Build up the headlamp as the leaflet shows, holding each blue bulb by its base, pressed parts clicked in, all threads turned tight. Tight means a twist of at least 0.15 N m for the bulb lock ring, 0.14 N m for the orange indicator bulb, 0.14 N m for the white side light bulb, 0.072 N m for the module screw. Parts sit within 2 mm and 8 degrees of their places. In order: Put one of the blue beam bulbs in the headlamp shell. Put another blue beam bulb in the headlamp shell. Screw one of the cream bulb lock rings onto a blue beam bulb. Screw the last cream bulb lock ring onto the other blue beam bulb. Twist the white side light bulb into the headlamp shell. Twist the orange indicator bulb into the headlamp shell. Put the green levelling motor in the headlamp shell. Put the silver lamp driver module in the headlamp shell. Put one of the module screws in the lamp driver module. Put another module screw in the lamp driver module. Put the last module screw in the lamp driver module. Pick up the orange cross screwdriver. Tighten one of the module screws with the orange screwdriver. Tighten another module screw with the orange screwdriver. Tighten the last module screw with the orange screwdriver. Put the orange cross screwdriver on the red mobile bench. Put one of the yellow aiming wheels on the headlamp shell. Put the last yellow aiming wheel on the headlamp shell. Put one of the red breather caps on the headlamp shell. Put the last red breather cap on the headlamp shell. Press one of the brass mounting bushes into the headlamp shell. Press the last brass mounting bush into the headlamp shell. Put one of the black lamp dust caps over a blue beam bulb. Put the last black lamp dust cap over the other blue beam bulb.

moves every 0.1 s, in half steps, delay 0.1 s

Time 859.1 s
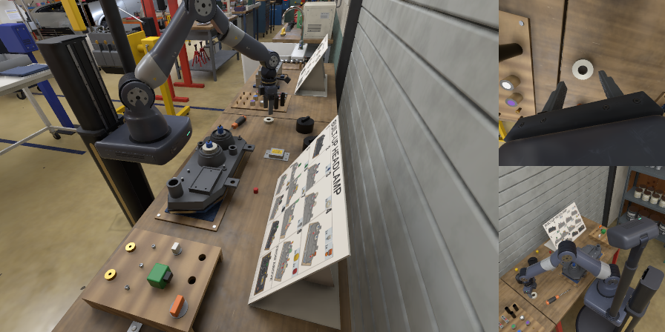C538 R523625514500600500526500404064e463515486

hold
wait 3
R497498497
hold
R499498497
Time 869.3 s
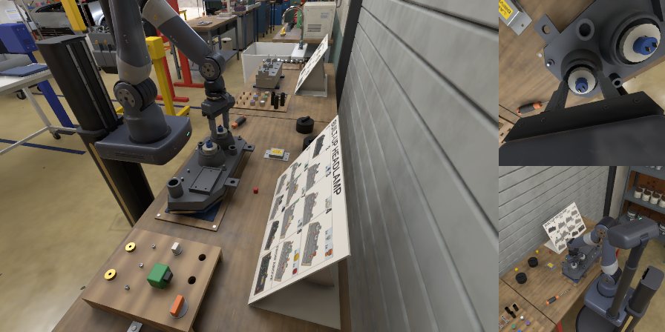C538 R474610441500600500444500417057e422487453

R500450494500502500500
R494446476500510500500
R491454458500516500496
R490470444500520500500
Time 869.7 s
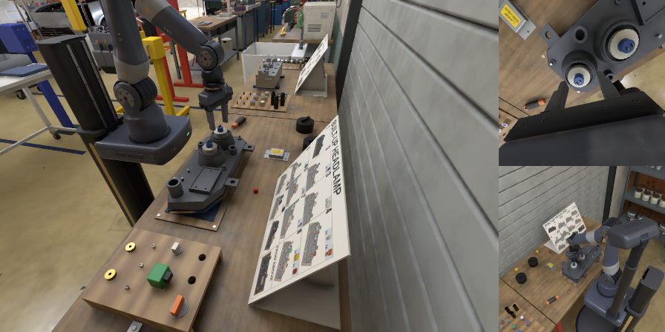C538 R474600436500600500438500421056e413485454

R490484434500526500494
R488492411500532500500
R480496391500538500496
R478500380497540501500
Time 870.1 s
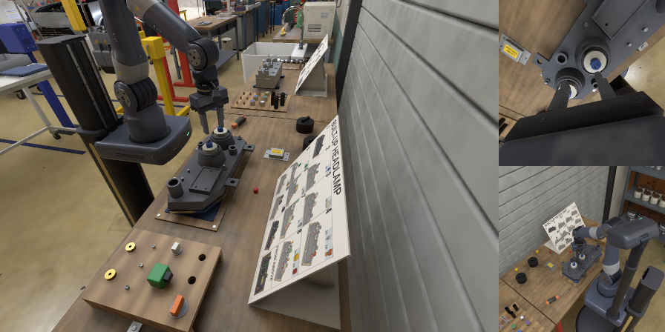C538 R471597417500600501421501438046e414486450

R478506375497540501496
R479510373499540502500
R478512375500540500497
R479516378498538499500
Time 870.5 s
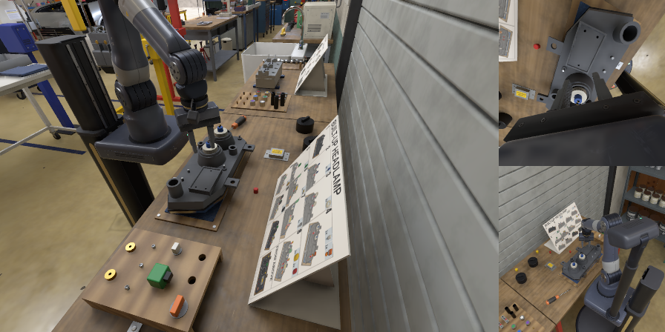C538 R466599390500600502406501465039e420489437

R479518378497536501497
R480520376497536501500
R481520379497534501496
R480520376497536501500
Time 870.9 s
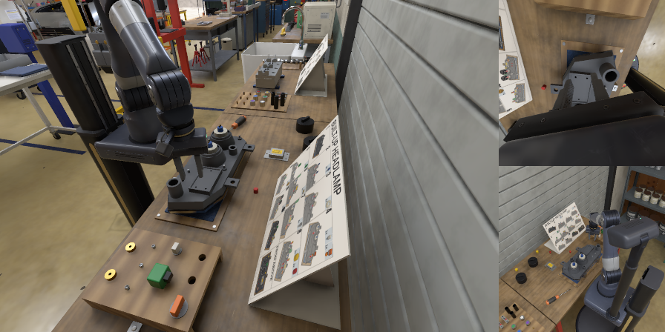C538 R462603363500600501400500492032e424496420

R479518378498536499500
R481518385498534499500
R483522395499530502496
R487532419499524502500
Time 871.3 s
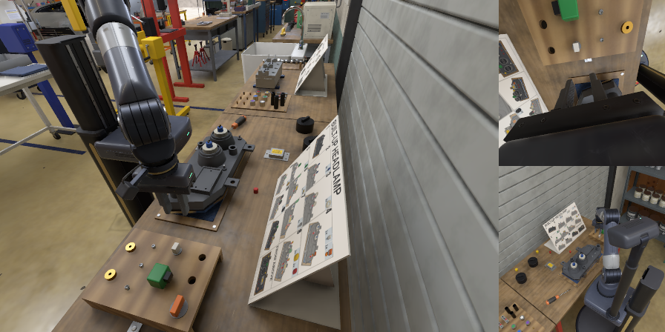C538 R458607338500600501401500517028e426507403

R491544447498516499500
R497546475498508499500
R498542493
R500526500
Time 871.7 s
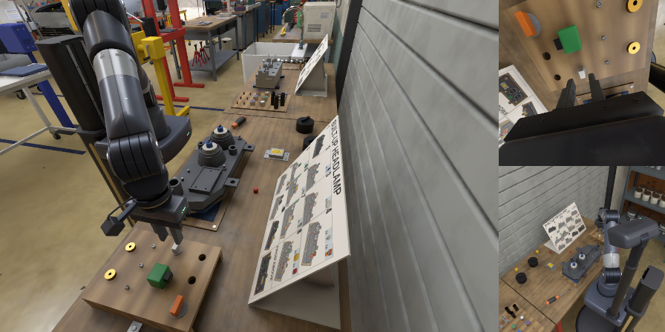C538 R457616330500600501403500525028e428514396

R499512502
hold
hold
hold
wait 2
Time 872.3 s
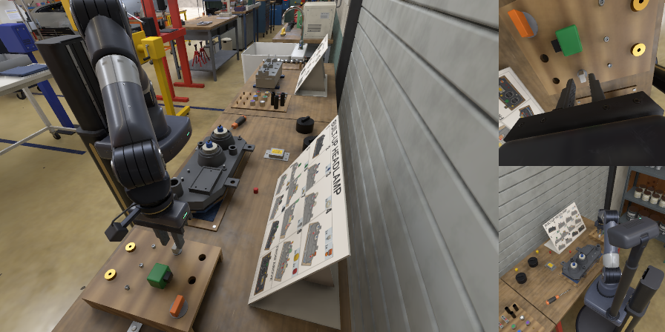C538 R457618330500600501403500525028e428515395

hold
R499498504
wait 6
R499516502
R499532502498502499500
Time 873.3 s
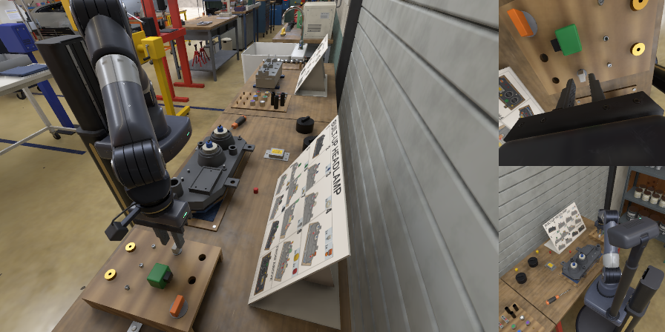C538 R457618331500600500403500525028e428515395

R499536502
R499532502500500500472
R500518500
hold
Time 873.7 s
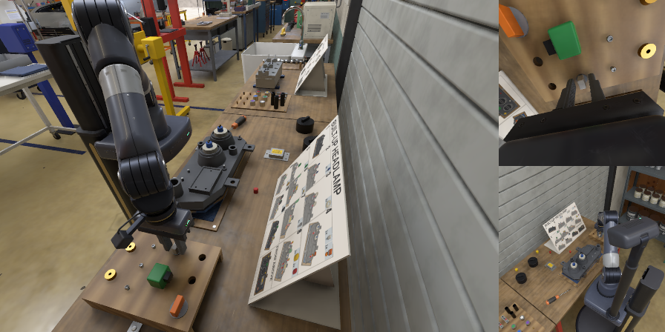C538 R457626331500600500403500525019e429518393

hold
hold
hold
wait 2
R499472502
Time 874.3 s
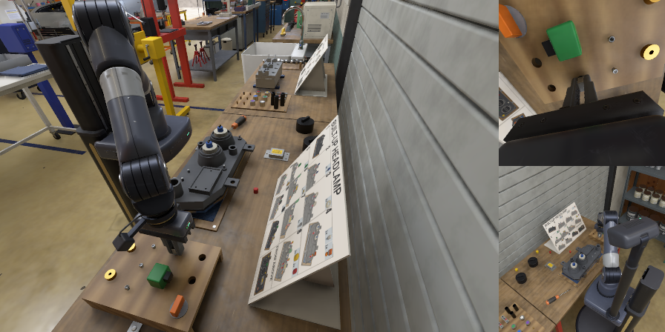C538 R457626331500600500403500525011e429518393

R500444504
R500432515498494499500
R499434530500486500500
R499450558500474500500
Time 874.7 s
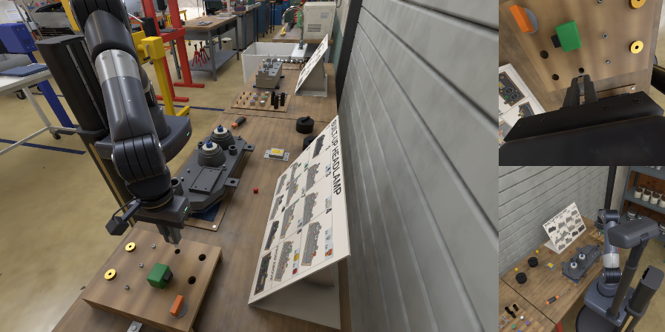C538 R457613334500600499402501520011e427510399

R500466588500462500500
R500474614500452500500
R498476626502446501500
R499478629502444501500
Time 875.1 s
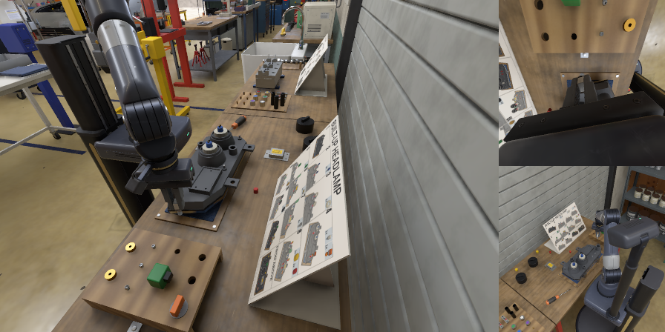C538 R457607357501600499401500486011e424498416

R500478627502444501500
R500478627500444500500
R499478629500442500500
R499478629502444501500
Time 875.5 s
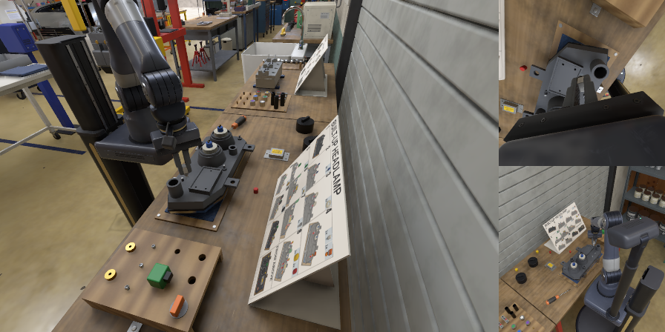C538 R456602384501600499416500445011e417489436

R501476629502444501500
R501476629502442501500
R500478627502444501500
R499480618503448499500
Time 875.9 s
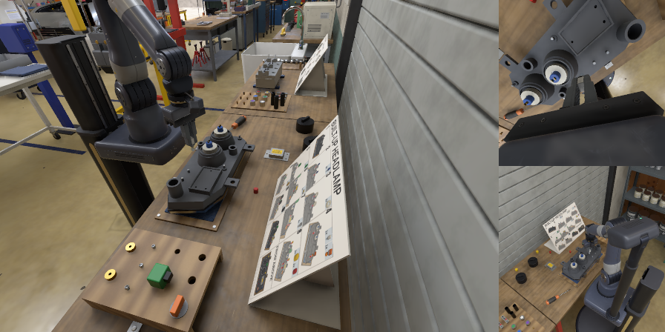C538 R456598413500600499447499415011e406485453

R501486608503452499500
R501504584502462501500
R500524554504476501500
R501536526504488501500
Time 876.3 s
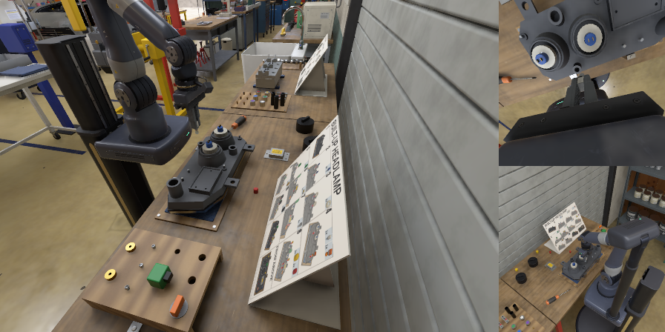C538 R456598431500600500473500404011e399484459

R503540510
R502528501
R501514498
hold
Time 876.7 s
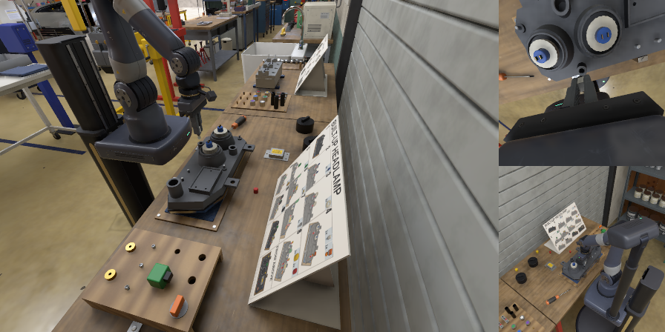C538 R456605432500600500475500403011e404485456

hold
R500500500
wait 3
R501500498
hold
R499500497
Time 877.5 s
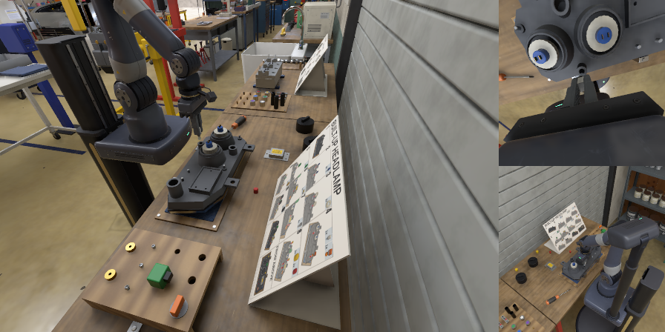C538 R456605432500600500475500403011e404485456

hold
hold
hold
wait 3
R503518499
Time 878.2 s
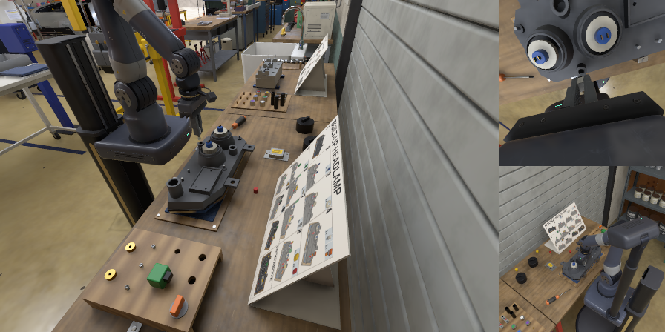C538 R456605432500600500475500403011e404485456

R504534500498498499500
R503536499
R500528500501500498500
R500522500
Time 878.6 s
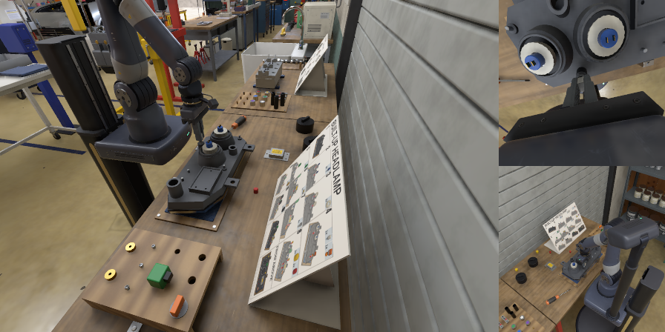C538 R457612432500600500475500403011e412485452

R500518500
R500510500
hold
hold
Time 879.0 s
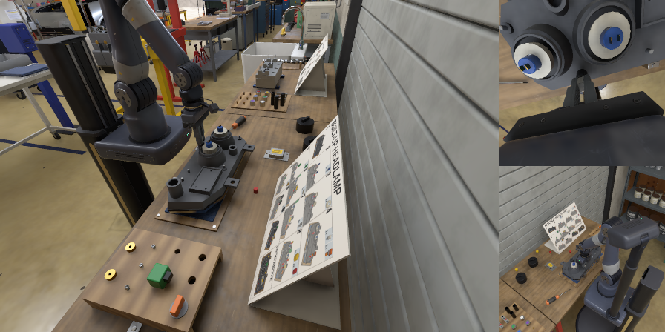C538 R457614432500600500475500403011e414486451

R499504497500538500500
R499504497500580500500
R498504499500602500500
R500504500500608500500
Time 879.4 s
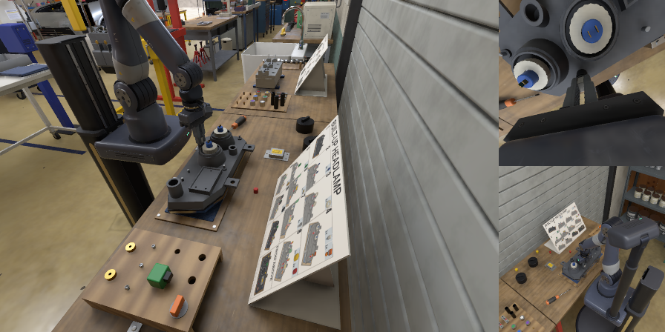C538 R457614432500600500433500426011e414486451

R500504500500614500500
R500504500500608500500
R500504500500594500500
R500504500500572500500
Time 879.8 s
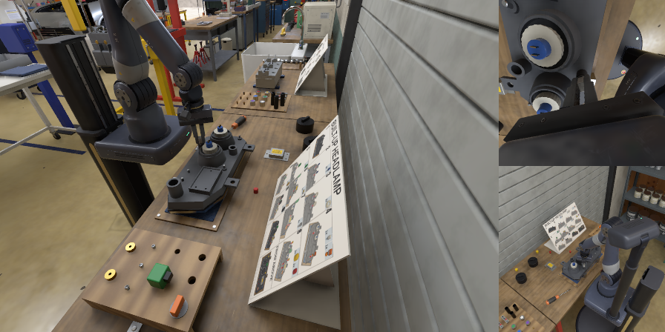C538 R456614432500600500400500495011e414486451

R502504501500550500500
R502502501500534500500
R502502501500522500500
R502502501500516500500
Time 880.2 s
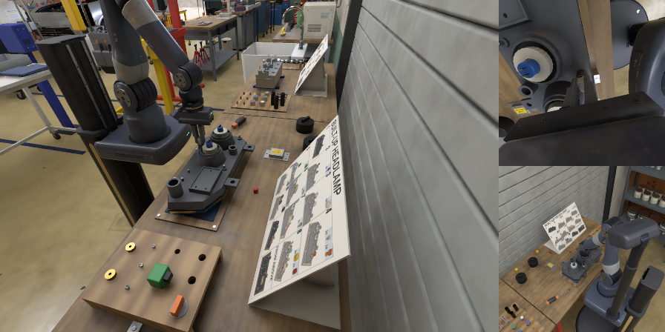C538 R456614432500600500402500522011e414486451

R502502501500512500500
R502502501500508500500
R502502501500508500500
R500500500500500500500
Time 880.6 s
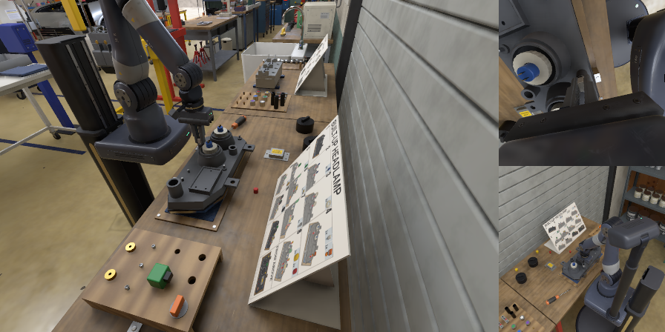C538 R456614432500600500404500527011e414486451

hold
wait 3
R500500500500502500500
R500500500500506500500
hold
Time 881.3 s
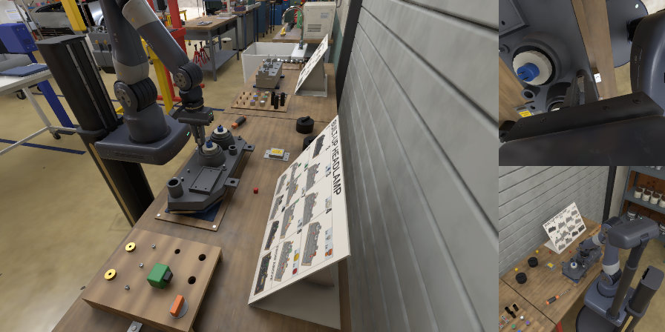C538 R456614432500600500404500527011e414486451

hold
R500500500500504500510
hold
hold
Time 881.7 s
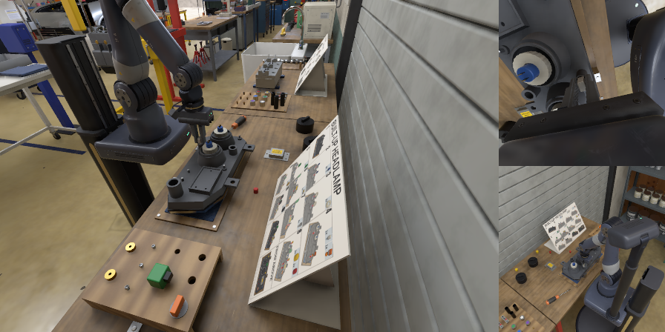C538 R456614432500600500404500528021e414486451

hold
hold
hold
R500474500
R501448498
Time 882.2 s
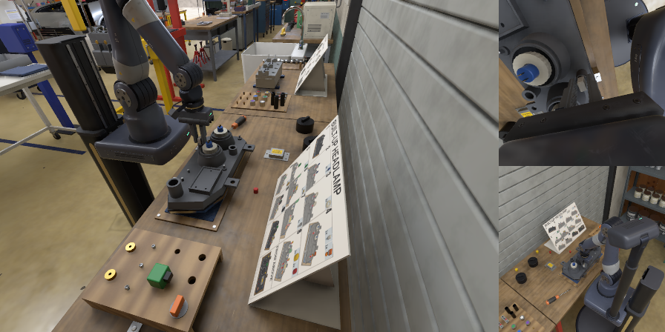C538 R456612432500600500404500529021e412485452

R499440487
R500446472
R502464456
R504482441
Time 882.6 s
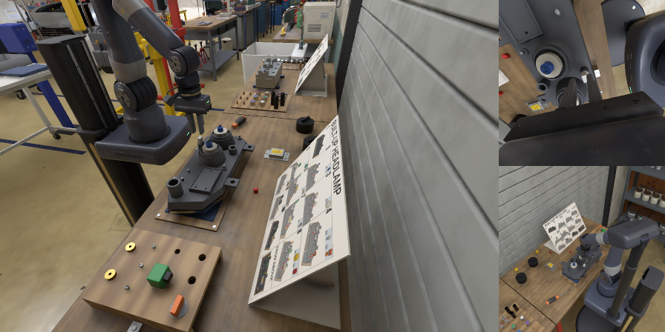C538 R457601426500600500404500529021e403484456

R505492420500498500500
R506496402500498500503
R508500387
R509500379
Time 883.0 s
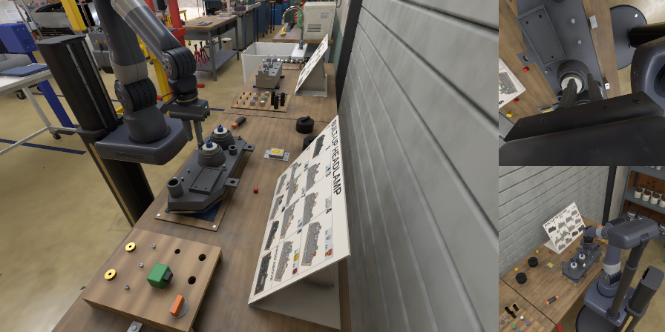C538 R458600406500600501404500528024e411486448

R508502376
R507506378498498499500
R507508378
R508508376497498501500
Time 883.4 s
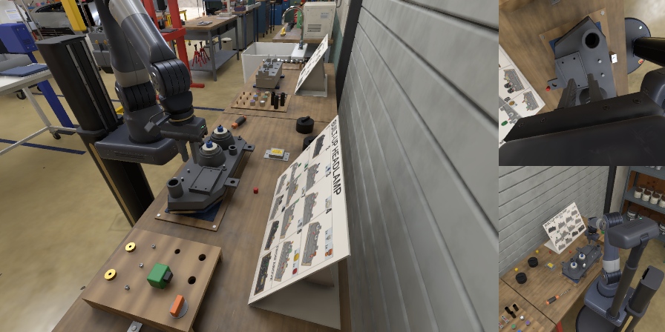C538 R460601379500600501404500527024e420490432

R509510374
R508510376498498499503
R508510376
R509512379
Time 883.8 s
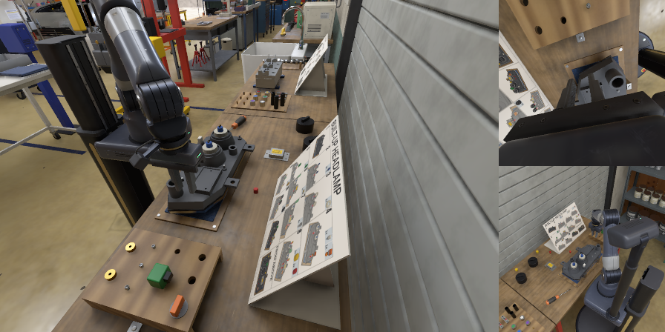C538 R462603351500600501403500526027e426500413

R508512381
R509512379
R509512379
R509512379500498500500
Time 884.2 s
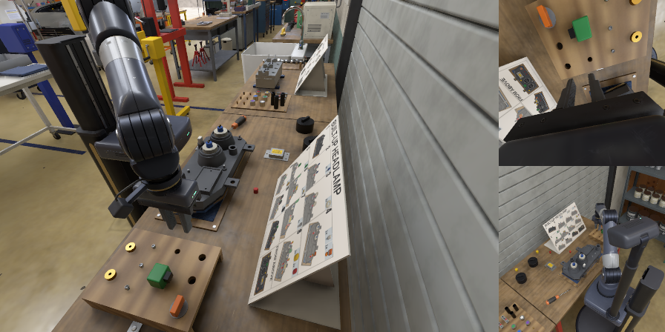C538 R464605325500600501403500526027e430516395

R509510390
R508510404
R506520425
R503536449
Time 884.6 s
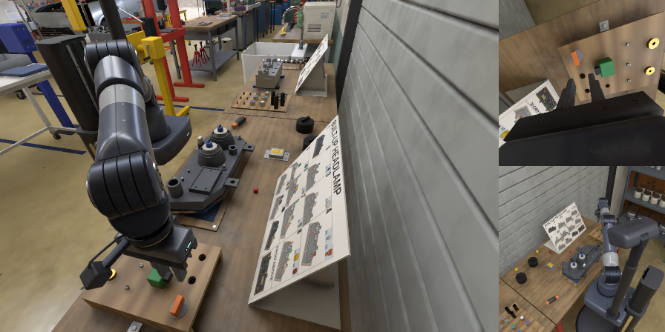C538 R466609303500600501403500525027e433540380

R502542473
R503542488
R501530498
R499516502
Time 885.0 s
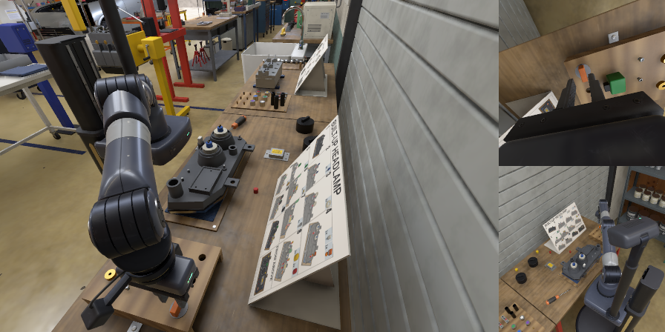C538 R466617299500600501403500525027e434550376

R499504502
hold
hold
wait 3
R499498504
